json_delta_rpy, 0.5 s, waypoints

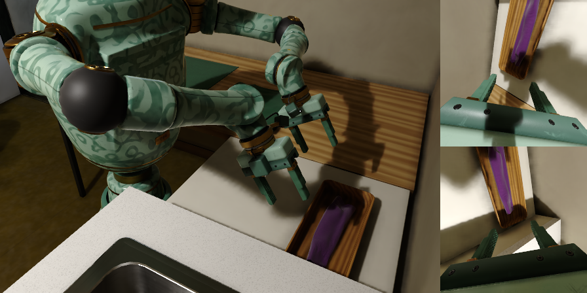R 563 -74 959, 55 3 -84, 83 6 55, 70. L 548 151 958, 54 5 -84, -84 -6 -54, 70. Base. Camera 748 -608 1455, -45 69 -56, 83 55 0

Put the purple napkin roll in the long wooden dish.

{"done": true}
